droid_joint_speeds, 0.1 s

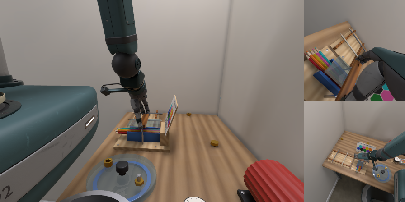R joints -72 32 133 -23 -19, 199 437 972, 20 -1 -98, 5 100 0, 96, tips 15 -16 121, 21 110 122, 4 110 124. Torso joints 761. Base. Camera 256 -100 1184, -4 97 -25, 100 5 0

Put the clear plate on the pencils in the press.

[0.01, 0.04, 0.00, -0.03, -0.01, 0.00, 0.000, 0.000, 0.000, 0.000, 0.000, 0.000, 0.000, 0.000, 0.000, 0.000, 0.000, 0.000, 0.00]
